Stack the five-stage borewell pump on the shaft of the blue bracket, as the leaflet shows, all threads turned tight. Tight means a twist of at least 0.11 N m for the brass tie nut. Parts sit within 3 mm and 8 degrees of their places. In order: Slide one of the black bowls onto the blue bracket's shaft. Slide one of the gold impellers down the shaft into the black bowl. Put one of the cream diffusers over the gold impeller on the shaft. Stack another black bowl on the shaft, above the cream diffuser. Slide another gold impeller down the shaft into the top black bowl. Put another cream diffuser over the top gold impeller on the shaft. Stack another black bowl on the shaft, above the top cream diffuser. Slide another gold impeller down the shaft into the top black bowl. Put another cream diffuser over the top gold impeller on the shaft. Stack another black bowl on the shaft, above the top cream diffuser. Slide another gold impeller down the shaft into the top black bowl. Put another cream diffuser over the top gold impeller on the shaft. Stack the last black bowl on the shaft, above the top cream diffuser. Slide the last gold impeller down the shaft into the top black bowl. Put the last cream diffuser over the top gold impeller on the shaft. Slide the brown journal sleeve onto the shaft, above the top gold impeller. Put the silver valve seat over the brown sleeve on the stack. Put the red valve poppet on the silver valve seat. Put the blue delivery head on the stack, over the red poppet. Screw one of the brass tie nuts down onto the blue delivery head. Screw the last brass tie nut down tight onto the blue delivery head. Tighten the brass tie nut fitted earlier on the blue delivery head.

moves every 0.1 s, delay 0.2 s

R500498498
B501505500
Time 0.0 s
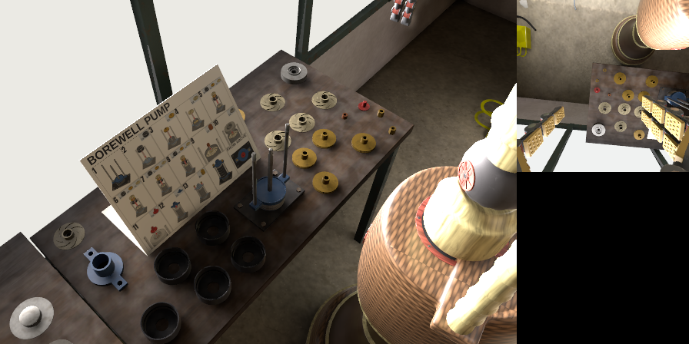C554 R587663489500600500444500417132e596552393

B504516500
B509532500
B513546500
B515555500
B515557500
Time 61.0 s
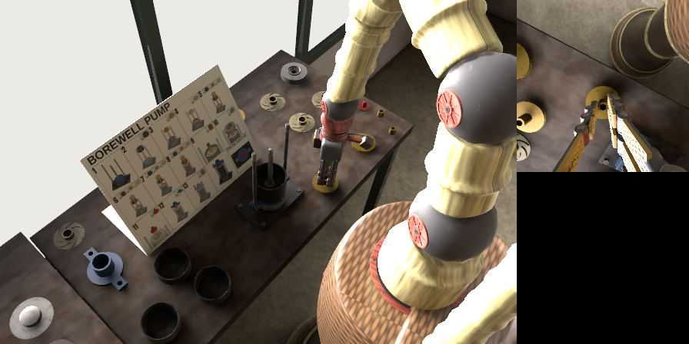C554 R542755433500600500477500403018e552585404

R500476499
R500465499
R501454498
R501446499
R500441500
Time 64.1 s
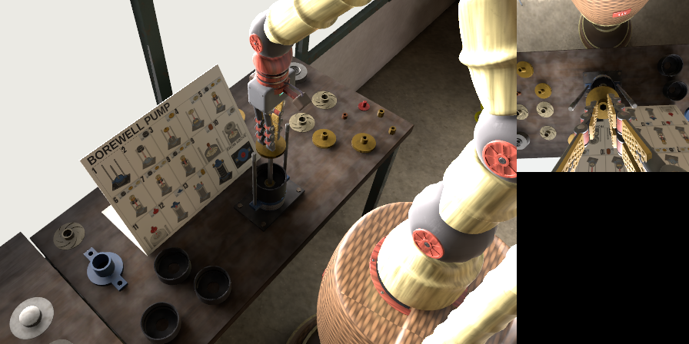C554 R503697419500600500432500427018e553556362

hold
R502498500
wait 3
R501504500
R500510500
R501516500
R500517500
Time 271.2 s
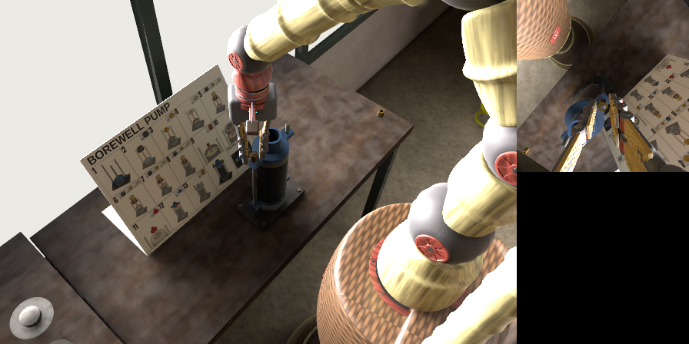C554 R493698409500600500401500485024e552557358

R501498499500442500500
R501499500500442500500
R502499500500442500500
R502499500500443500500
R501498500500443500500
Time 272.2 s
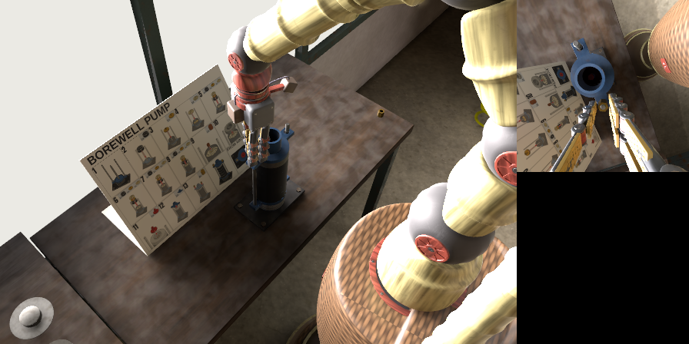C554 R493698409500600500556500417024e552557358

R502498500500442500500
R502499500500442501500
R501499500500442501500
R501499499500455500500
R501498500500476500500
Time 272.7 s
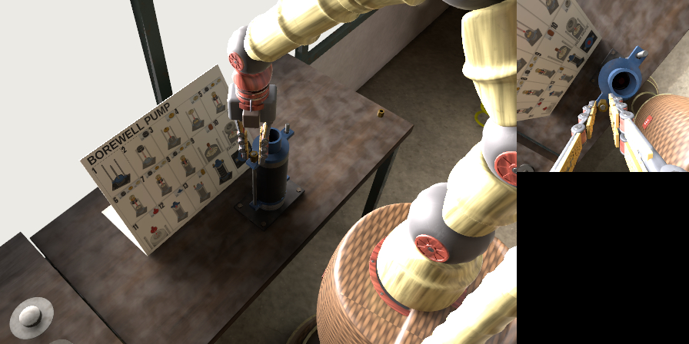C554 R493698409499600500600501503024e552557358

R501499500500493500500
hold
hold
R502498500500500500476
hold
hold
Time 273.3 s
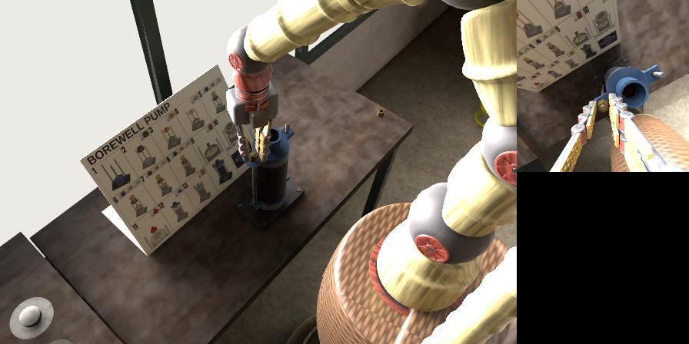C554 R493698409500600500594500534024e552557358

hold
hold
hold
hold
hold
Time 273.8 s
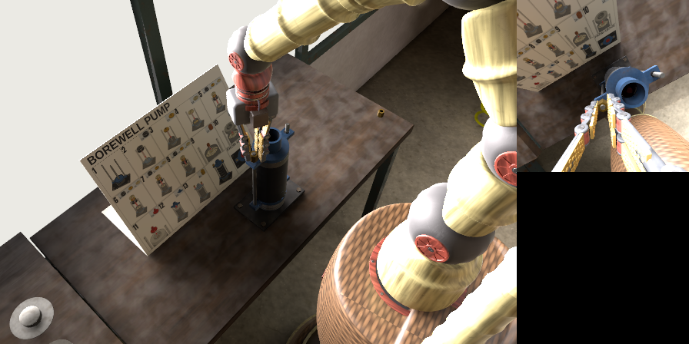C554 R493698409500600500594500534016e552557358

hold
hold
R501499500500504500500
R501499499500522500500
R501499499500543500500
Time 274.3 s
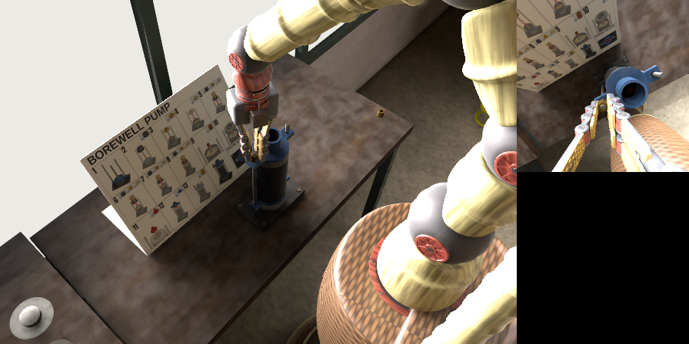C554 R493698409500600500594500534016e552557358

R501499499500555500500
R501499499500558500500
R501499499500558500500
R501499500500558501500
R501499500500558501500
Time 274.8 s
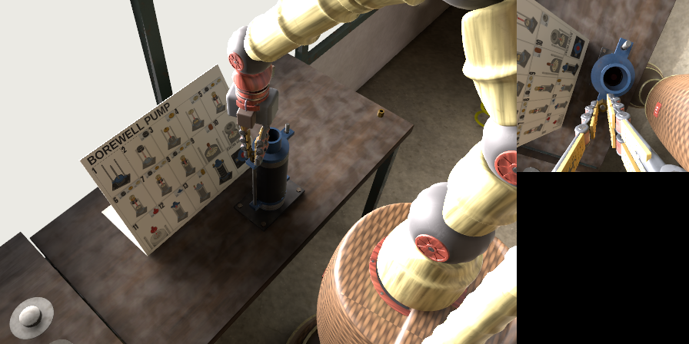C554 R493698409500600500590500457016e552557358

R501499500500558500500
R501499500500558500500
R500499500500558500500
R500499500500558501500
R500499500500558501500
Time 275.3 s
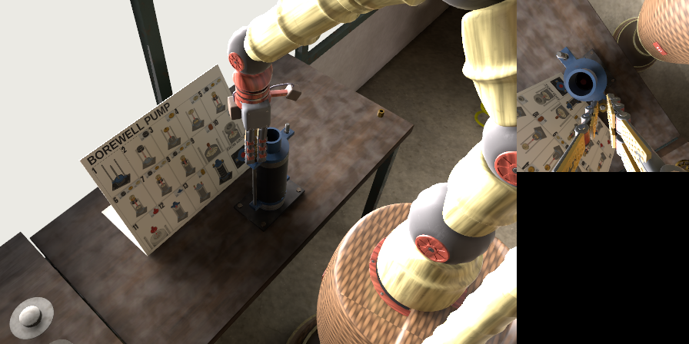C554 R493698409500600500521500402016e552557358

R500499500500558501500
R500499500500558500500
R501499500500558501500
R501499501500558501500
R501499501500558500500
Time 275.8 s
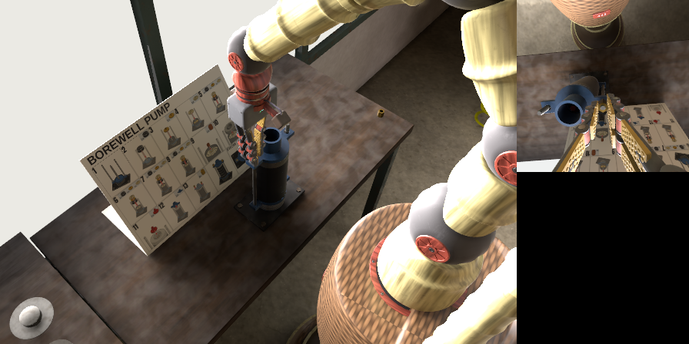C554 R493698409500600500422500437016e551557358

R501499501500558500500
R501499501500558500500
R501499501500558500500
R501499501501557500500
R501499501501557500500
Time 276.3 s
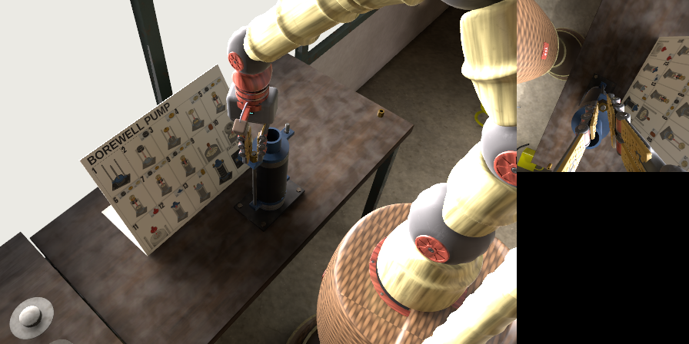C554 R493698409500600499405500532016e551557359

R501499501500558500500
R502499501500558501500
R502499500500558500500
R502499500500554500500
R502499500500536500500
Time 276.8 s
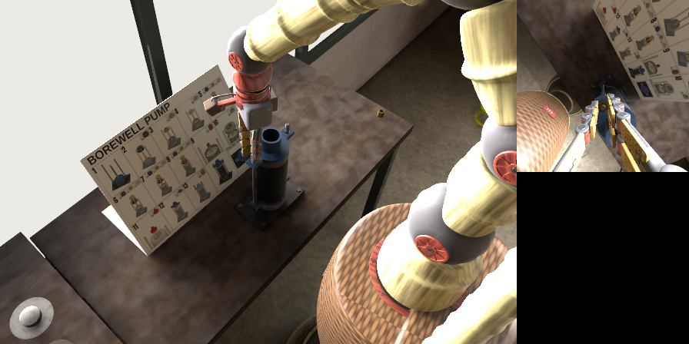C554 R493698409499600500476500597016e551557358

hold
hold
R502499500500500500500
hold
hold
R502499500500500500510
R502499500500500500508
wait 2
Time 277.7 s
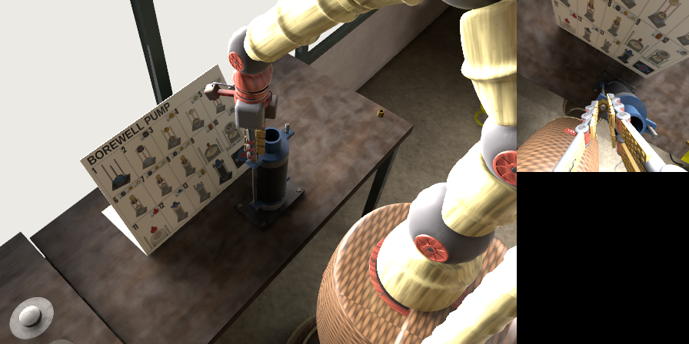C554 R493698409499600500518501598015e552557358

hold
hold
R501498500500488500500
R501498500500467500500
R501498500501449500500
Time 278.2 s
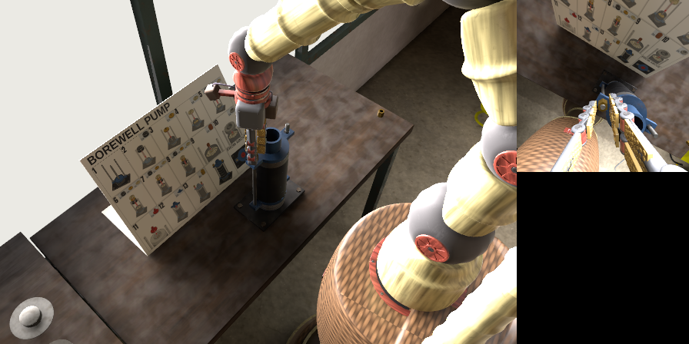C554 R493698409499600500518501598024e552557358

R501498500501443500500
R501498500500442500500
R501498500499442500500
R501498500500442500500
R501498500500442500500
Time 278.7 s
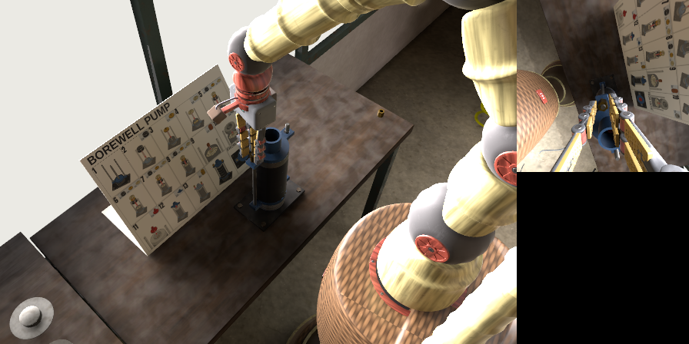C554 R493698409500600500435500576024e552557358

R501498500500442500500
R501499500500442500500
R501499500500442500500
R502499500500442500500
R502498500500443500500
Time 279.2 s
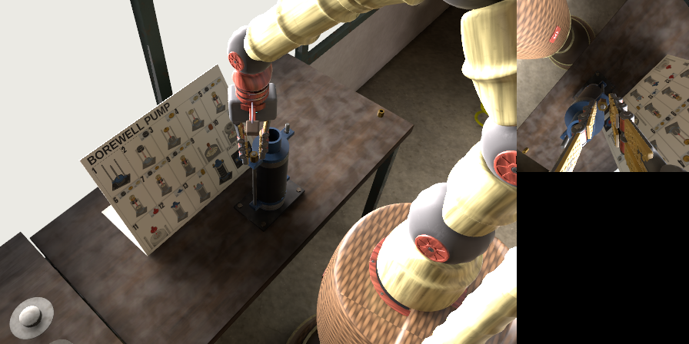C554 R493698409500600500401500485024e552557358

R501498500500443500500
R501499500500442500500
R501499500500442500500
R501499500500442500500
R501498500500442500500
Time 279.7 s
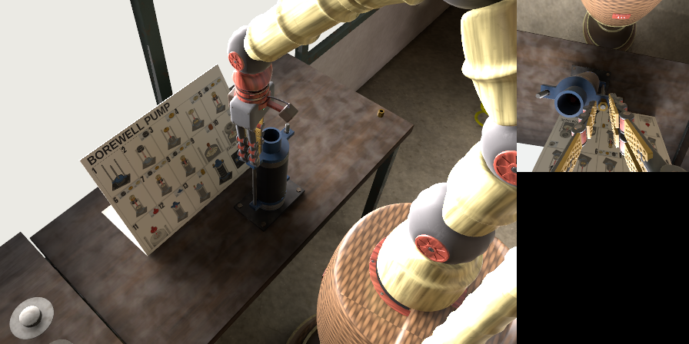C554 R493698409500600500460500409024e552557358

R501498500500442500500
R501498500500442500500
R501499500500442500500
R501499500500442500500
R501499500500442501500
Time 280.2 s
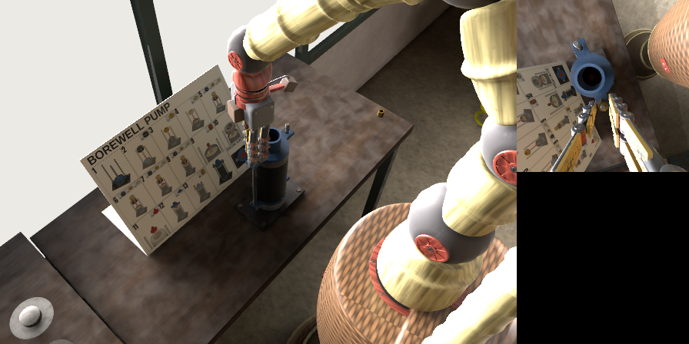C554 R493698409500600500556500417024e551557358

R501498499500443501500
R502498499500443500500
R502499500501442500500
R501499500500454500500
R501499500500475500500
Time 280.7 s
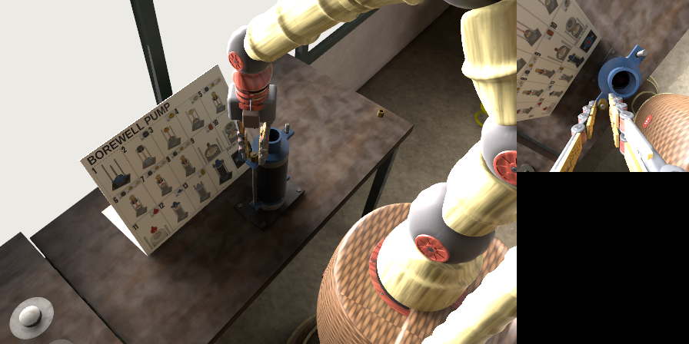C554 R493698409500600500600500492024e552557358

hold
hold
hold
R502498500500501500476
hold
hold
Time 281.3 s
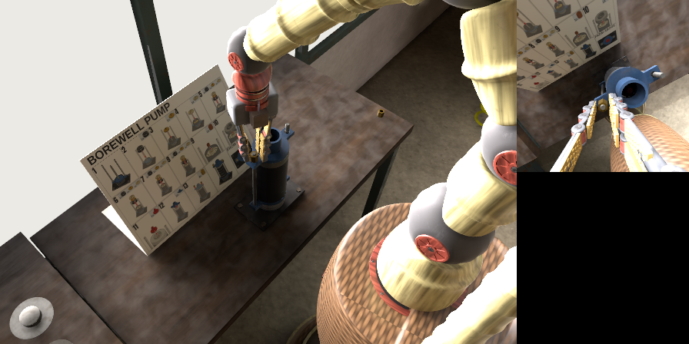C554 R493698409500600500594500534024e552557358

hold
hold
hold
hold
hold
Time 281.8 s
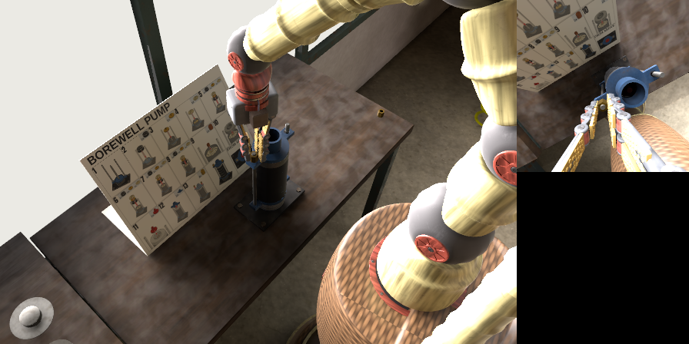C554 R493698409500600500594500533017e552557358

hold
hold
R501499500500512501500
R501499500500533501500
R501499500500550500500
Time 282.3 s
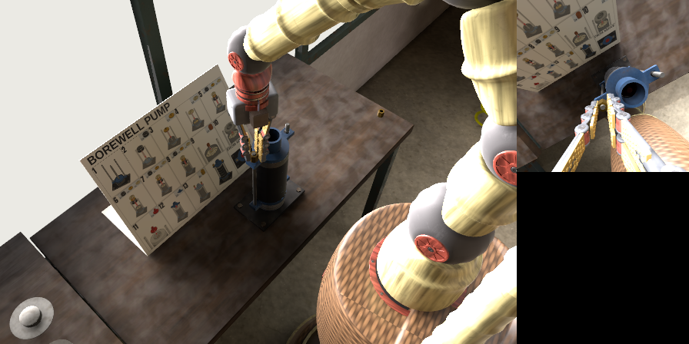C554 R493698409500600500595500533016e552557358

R501499500500557500500
R501499500500558500500
R501499500500558500500
R501499500500558500500
R501499500500558501500
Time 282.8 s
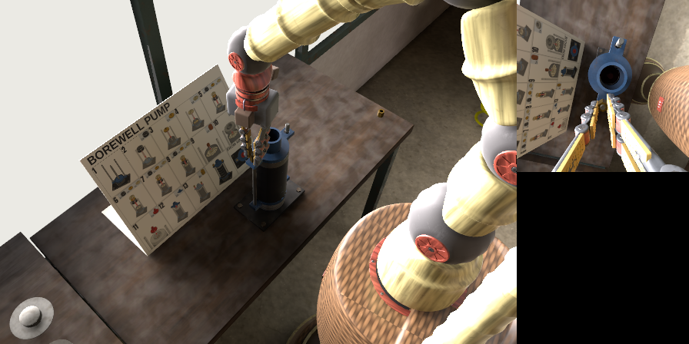C554 R493698409500600500590500457016e552557358

R501499500500558501500
R501499500500558500500
R501499500500558500500
R501499500500558501500
R501499500500558501500
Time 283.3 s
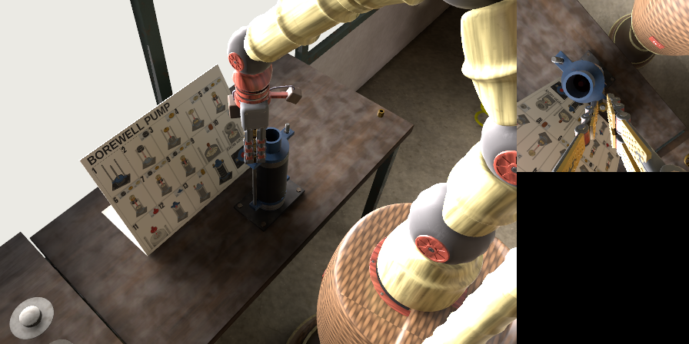C554 R493698409500600500501500400016e551557358

R501499500500558500500
R501499500500558500500
R501499500500558500500
R501499501500558501500
R501499501500557501500
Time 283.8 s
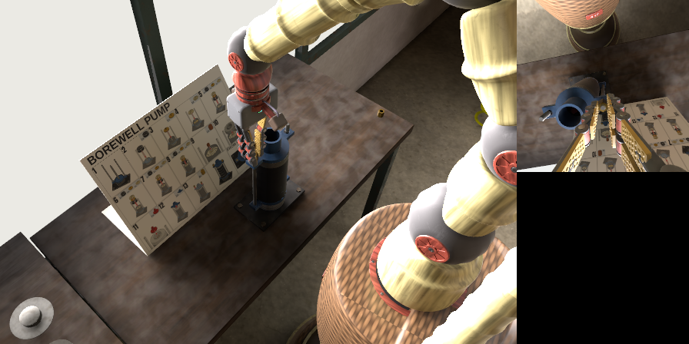C554 R493698409500600500422500437016e551557358

R501499501500557500500
R501499501500558500500
R501499501500558500500
R501499501500558500500
R501499501501558500500
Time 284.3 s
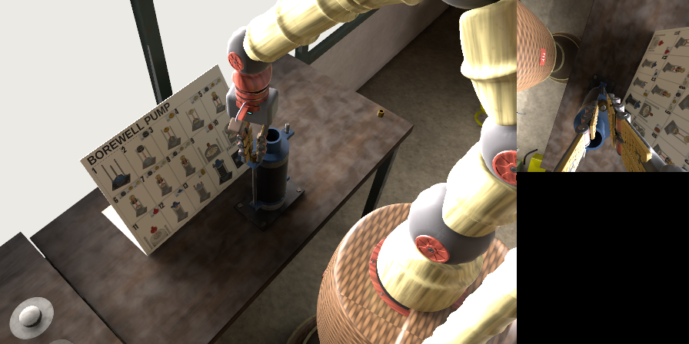C554 R493698409500600499409500541016e551557359

R502499501501558500500
R502499500500558500500
R502499500500558501500
R502499500500546500500
R502499500500525500500
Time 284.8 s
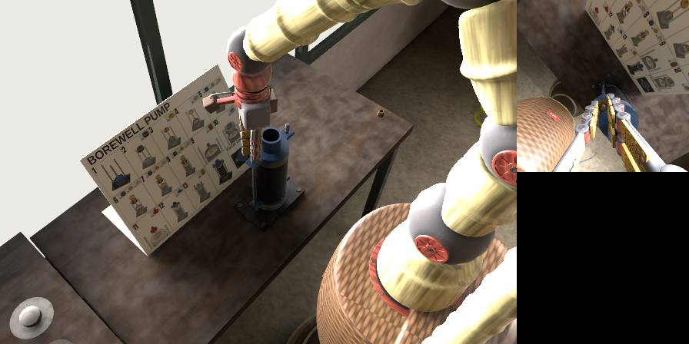C554 R493698409500600500486500599016e551557359

hold
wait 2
R502499500500499500510
R502499500500500500508
hold
hold
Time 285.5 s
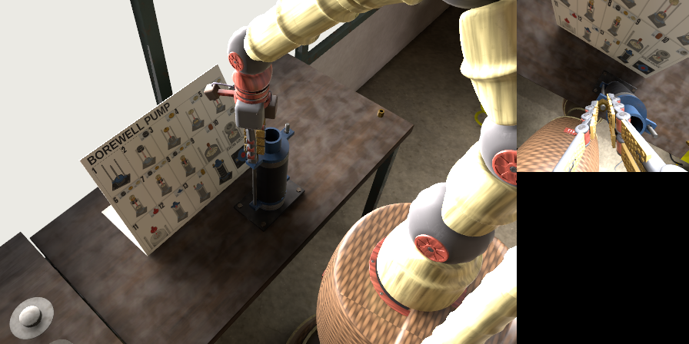C554 R493698409499600500518501598016e551557359

hold
hold
hold
hold
R501498500500487500500
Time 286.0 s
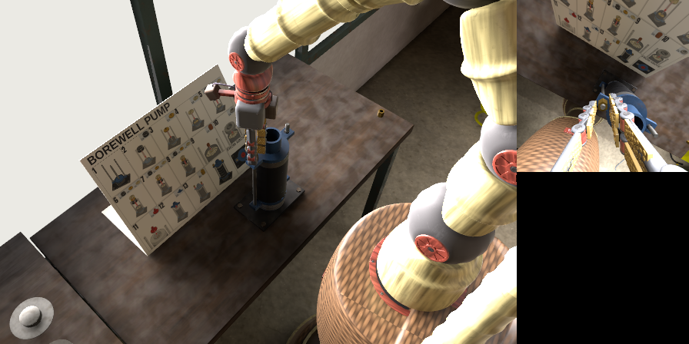C554 R493698409500600499518501598024e551557359

R501498500500466500500
R501498500500449500500
R501498500500443500500
R501498500500442501500
R501498500500442501500
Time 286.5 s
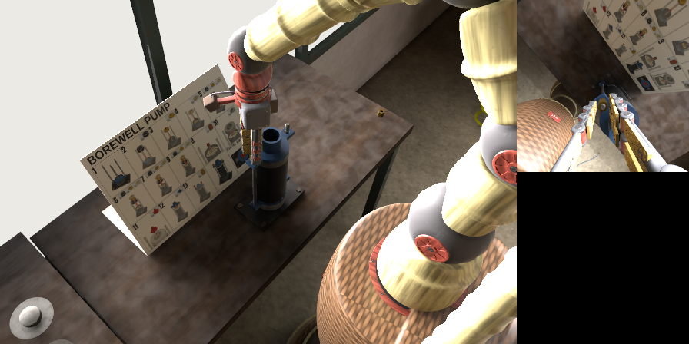C554 R493698409500600500469500595024e551557359

R501498500500443500500
R501498500500443500500
R501499500500442500500
R502499500500442500500
R502499500500442500500
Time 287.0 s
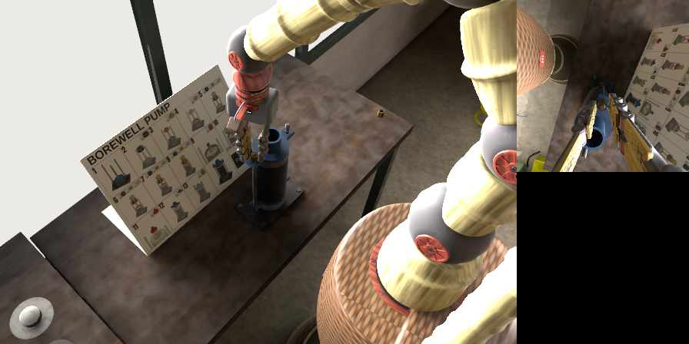C554 R493698409500600499403500526024e551557358

R501498500500442500500
R501498500500442500500
R501498500500442500500
R501499500500442500500
R501499500500442500500
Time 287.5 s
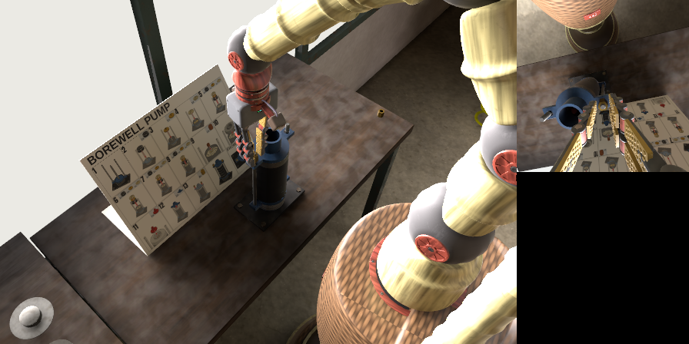C554 R493698409500600500427500432024e551557358

R501499500500442500500
R501499500500442501500
R501498500500443501500
R502498499500443500500
R502498499501442500500
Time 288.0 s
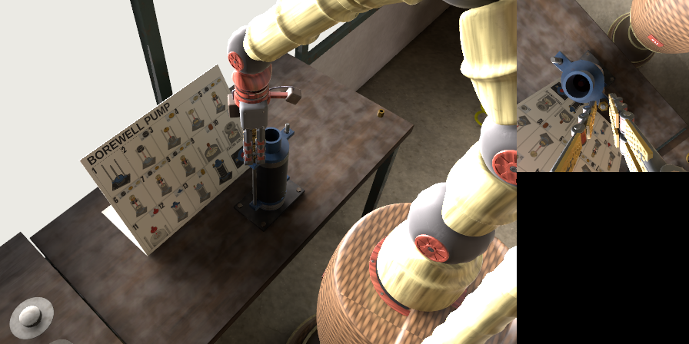C554 R493698409499600500519500402024e551557359

R501499500500442500500
R501499500500442500500
R501499500500442500500
R501499500500442500500
R501498500500442500500
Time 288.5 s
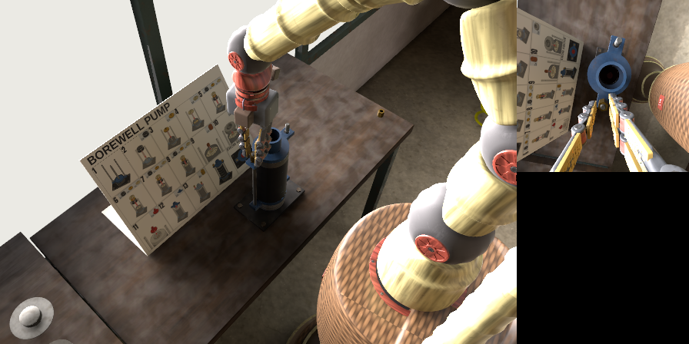C554 R493698409500600500593500463024e551557358

R501498500500454500500
R501498500500476501500
R502499500500493501500
hold
hold
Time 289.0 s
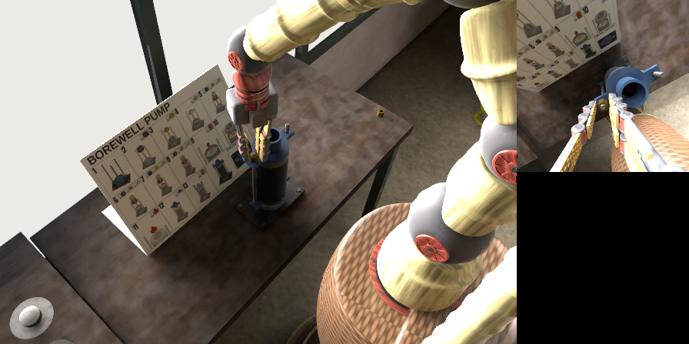C554 R493698409499600500594501534024e551557358

R501498500500500500476
hold
hold
hold
hold
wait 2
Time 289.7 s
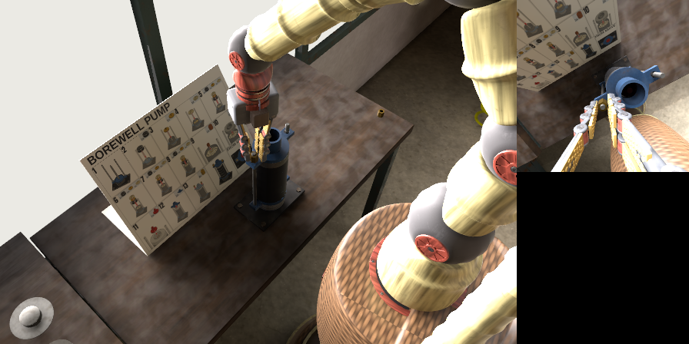C554 R493698409499600500594501534017e552557358

hold
hold
hold
R501499499500504500500
R501499499500523500500
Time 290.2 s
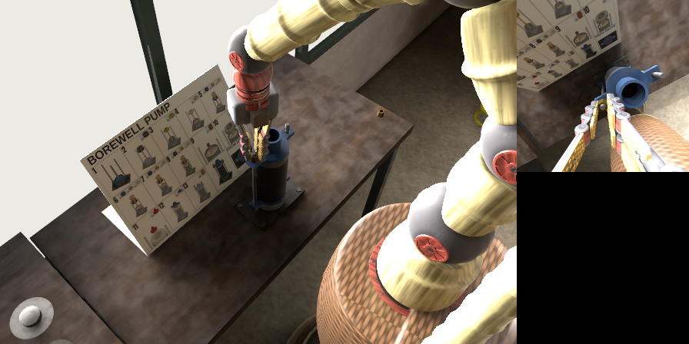C554 R493698409499600500594501534016e552557358

R501499500500543500500
R501499500500555500500
R501499499500558500500
R501499499500558500500
R501499499500558500500
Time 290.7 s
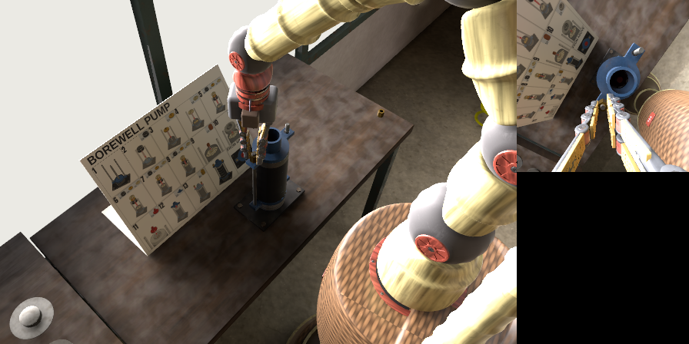C554 R493698409499600500597501476016e552557358

R501499500500558500500
R501499500500558500500
R501499500500558500500
R501499500500558500500
R500499500500558501500
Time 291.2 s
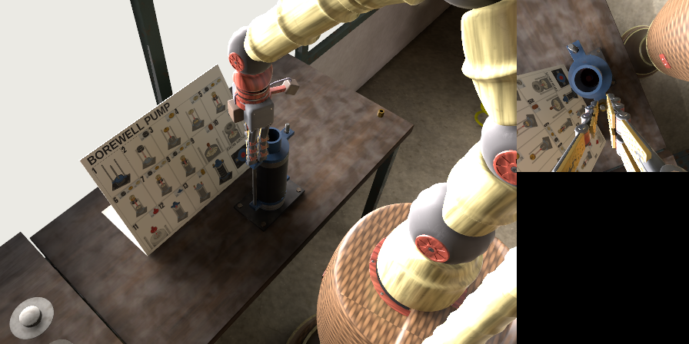C554 R493698409500600500531500405016e552557358

R500499500500558501500
R500499500500558501500
R500499500500558501500
R501499500500558501500
R501499501500558501500
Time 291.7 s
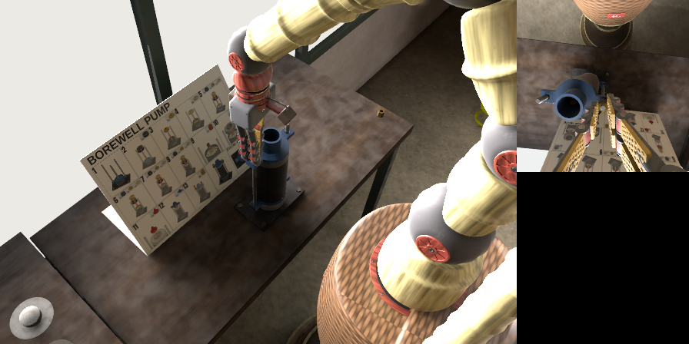C554 R493698409500600500436500423016e551557358

R501499501500558501500
R501499501500558501500
R501499501500557501500
R501499501500557501500
R501499501500558501500
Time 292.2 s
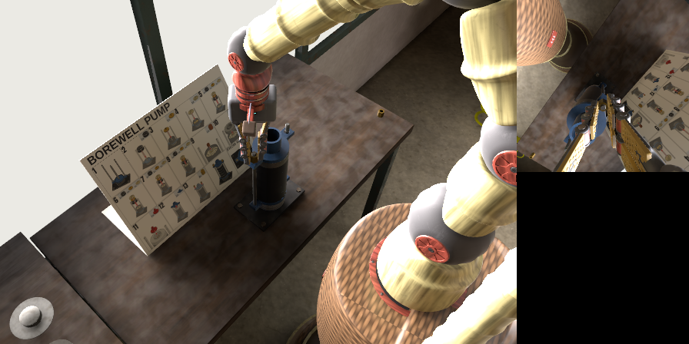C554 R493698409500600500401500513016e551557358

R501499501500558500500
R501499501500558500500
R502499501500558500500
R502499500501558500500
R502499500501554500500
